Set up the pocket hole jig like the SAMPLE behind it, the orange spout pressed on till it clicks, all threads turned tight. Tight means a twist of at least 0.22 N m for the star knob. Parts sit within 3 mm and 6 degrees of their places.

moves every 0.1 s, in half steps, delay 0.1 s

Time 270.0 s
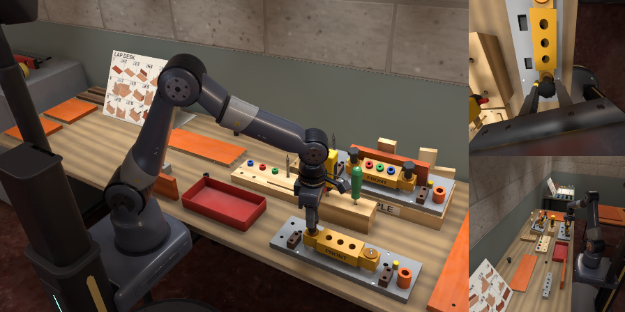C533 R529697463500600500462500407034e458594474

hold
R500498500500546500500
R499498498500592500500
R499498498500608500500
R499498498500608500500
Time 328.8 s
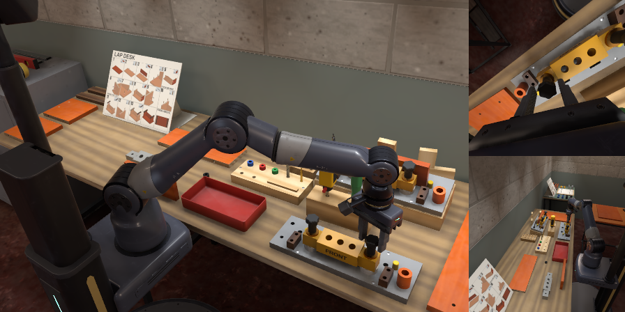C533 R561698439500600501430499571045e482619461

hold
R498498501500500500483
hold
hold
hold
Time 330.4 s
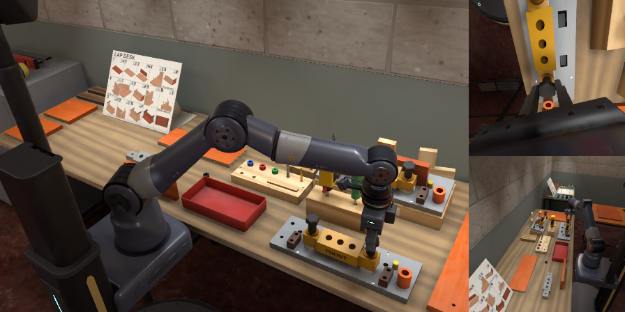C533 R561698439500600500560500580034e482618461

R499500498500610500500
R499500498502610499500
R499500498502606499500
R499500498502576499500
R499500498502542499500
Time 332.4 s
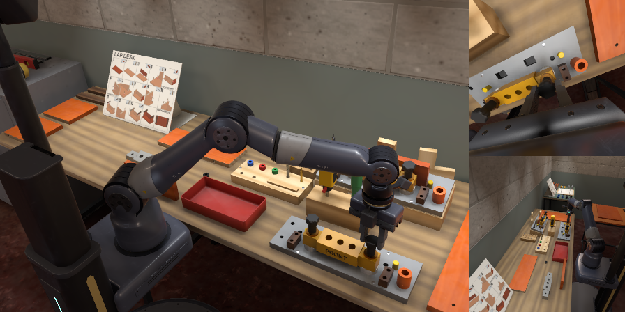C533 R561698439500600500570500428034e482619461

R497500499500526500500
R497500499499524498500
R497500499499524498500
R497500499500524500500
R497500499500526500500
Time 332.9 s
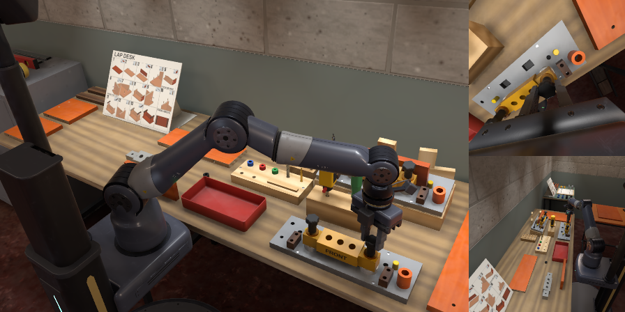C533 R561698439500600500551501414034e482619461

R497500499500526500500
R497500499500526500500
R497500499500526500500
R497500499500524500500
R497500499500518500500
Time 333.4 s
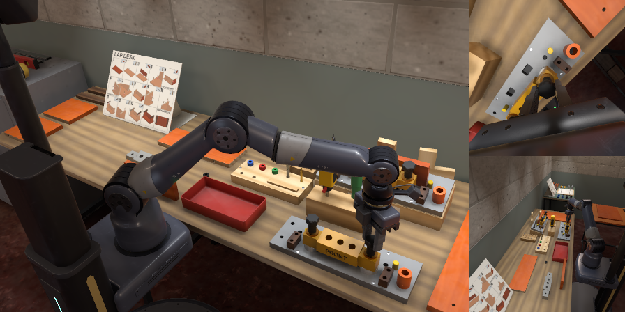C533 R561698439500600500530501405034e482619461

R498498501500494500500
hold
hold
hold
hold
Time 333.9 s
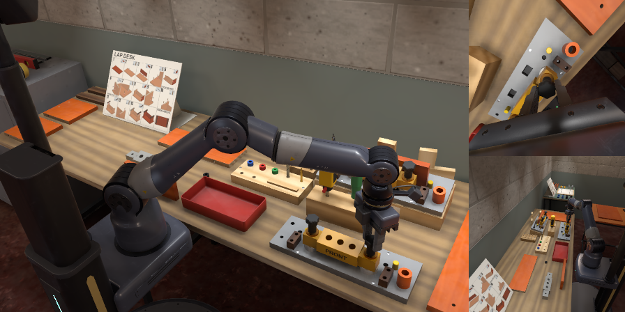C533 R561698439500600501530501405033e482619461

R498498501500498500512
hold
hold
hold
R498488501
R498464501
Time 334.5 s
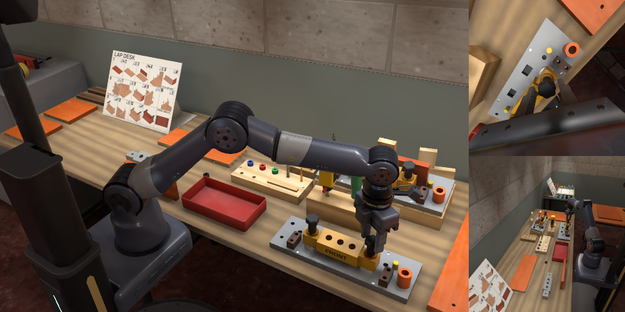C533 R561698439500600501531501405045e482619461

R495434507500496500489
R488404520500488500500
R476394541500482500500
R462406566500478500500
R451426590500474500500
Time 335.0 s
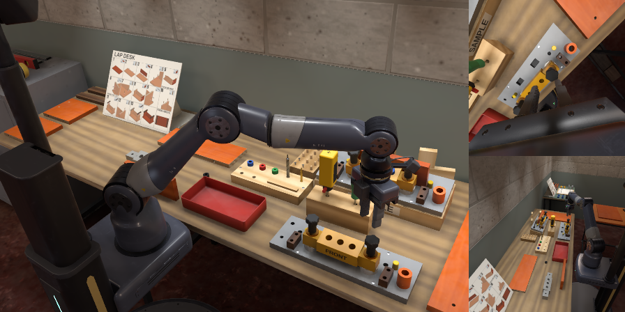C533 R559679444500600501538501408034e477612464

R444444602500470500500
R439458609500468500500
R436470613500466500500
R437480615500464500500
R439488614501462502500
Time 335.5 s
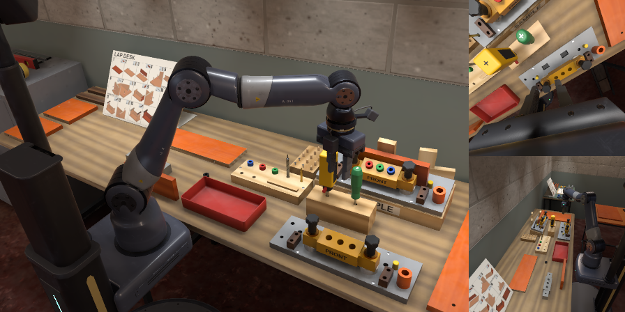C533 R543664475500600500566500425034e457593480

R439492614501462502500
R439496614500462500500
R438500612502460499500
R437506615503460501500
R438514612501462502500
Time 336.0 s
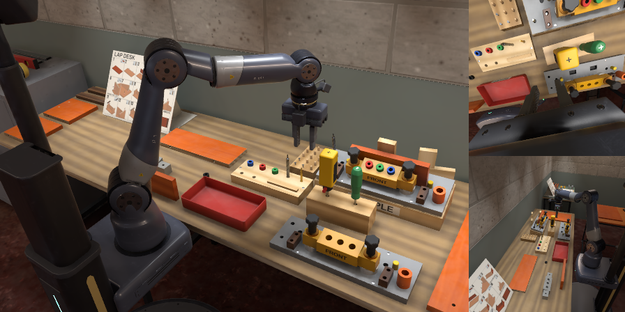C533 R527663507500600500589500454034e444587490

R439522614500462500500
R441532610500462500500
R444542607503464501500
R447558599503466501500
R451574590500468500500
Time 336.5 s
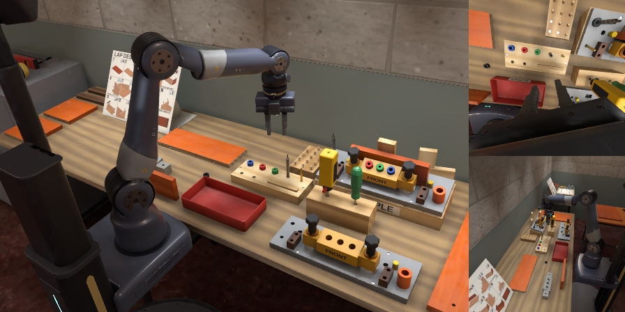C533 R511672538500600500599500488034e440587499

R458592577500470500500
R469606558503474501500
R480608537503478501500
R488596522502484499500
R495570507502490499500
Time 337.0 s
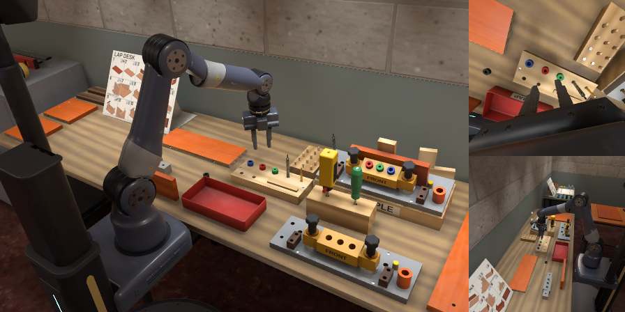C533 R502699554500600500599500513034e447594511

R498546501
R499524498500498500500
hold
hold
hold
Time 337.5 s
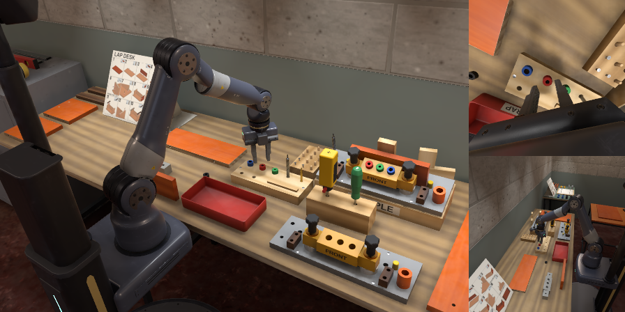C533 R502708555500600500599500517034e450596514

R502498499
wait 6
R499500498
R501500497
hold
hold
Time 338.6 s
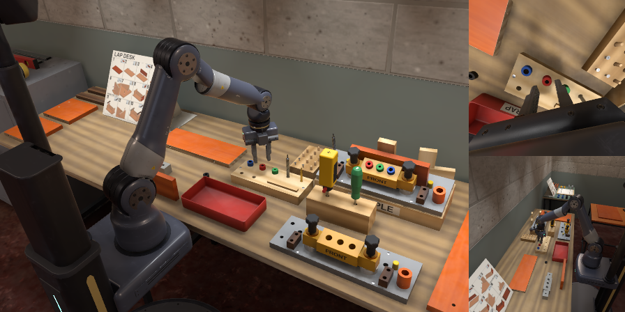C533 R502708555500600500599500517034e450596514

hold
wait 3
R497516499
R498532501500502500500
R498530501
R500520500502502499497
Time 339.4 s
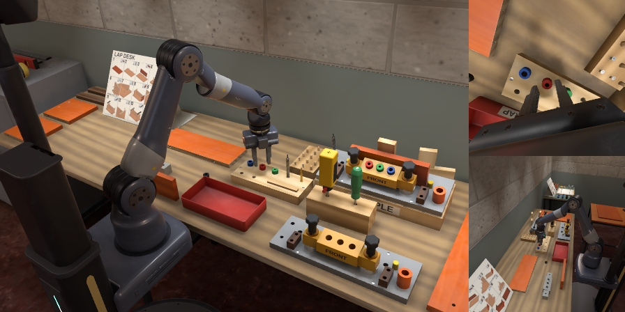C533 R502713555500600500599500516034e452598516

R499514498
R499510498
R499508498
R499506498
hold
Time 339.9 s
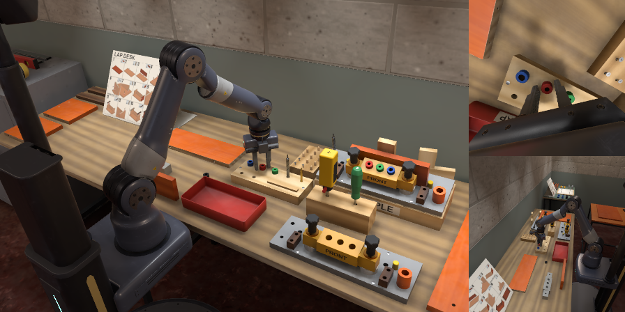C533 R502716555500600500599500515031e453599516

hold
R499498498500500500484
hold
hold
hold
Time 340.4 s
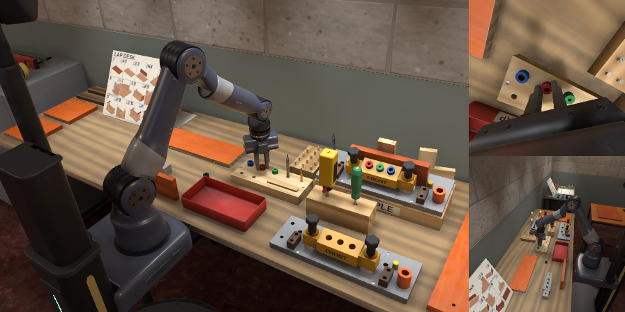C533 R502716555500600500599500515020e453599516

hold
R499500498500500500493
hold
R499500498500500500504
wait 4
R499486498
R499472498
R500452500
R500436500
R501406497502498499500
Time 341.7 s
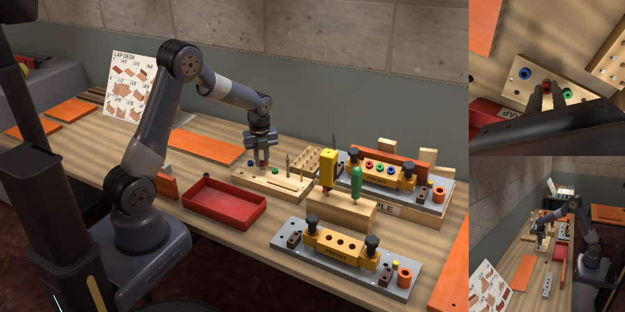C533 R502708555500600500599500515020e449595513

R504384489504496498500
R511388465503494496500
R521408440504494496500
R531450410504494496500
R537482387504492496500
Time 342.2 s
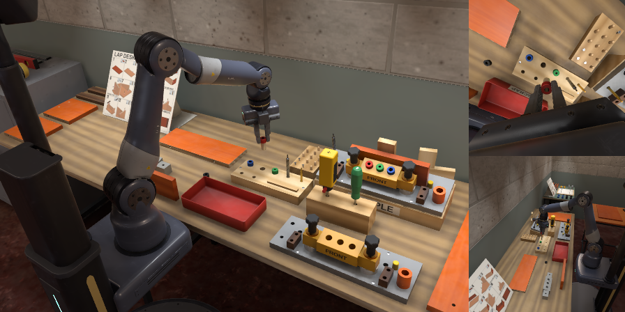C533 R505682546503600504598496519020e439586499

R542498378504492494500
R543500377505492493500
R543500377505492493500
R542500378505492493500
R542500378504490494500
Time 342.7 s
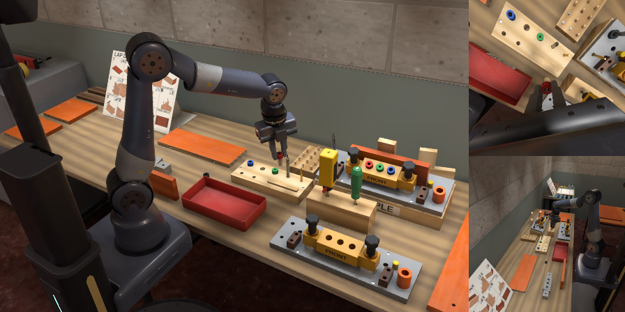C533 R516681512508599510596489527020e438584487

R542500380504490494500
R544500379506492495500
R542498380506494495500
R542498380504492496500
R541500381504492496500
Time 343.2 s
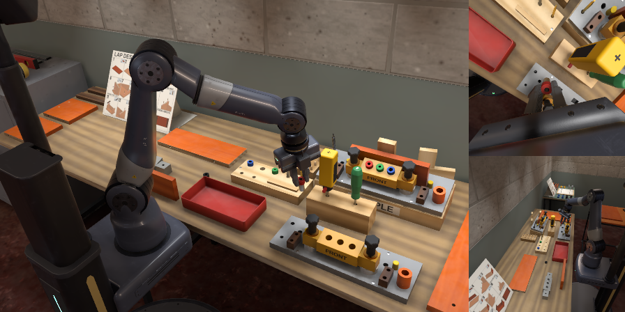C533 R527681479512598517593483533020e445587476

R540508384504494496500
R535520393503496496500
R525544429503496496500
R512560470
R504552494
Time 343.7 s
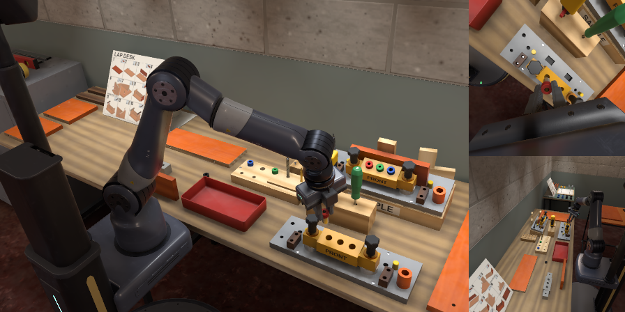C533 R536688452515597521590478537020e456594465

R502532504
R500514504
R499504503
hold
hold
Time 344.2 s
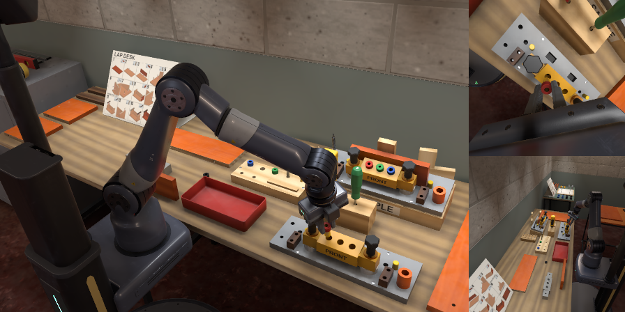C533 R536695452515597521590478537020e458595464

hold
hold
R499498503
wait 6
R502510504499498498500
R507522505
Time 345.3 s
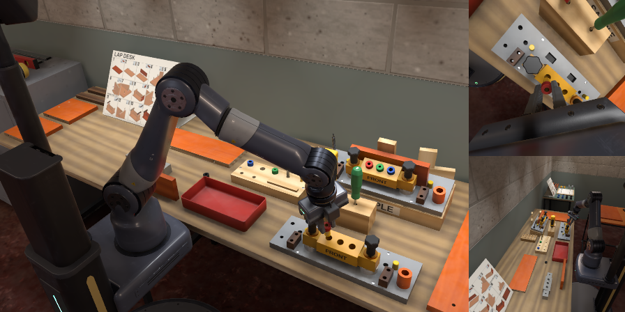C533 R537695453515597521590478538020e458595464

R506526508
R505524506
R503526505
R503526505
R503522505
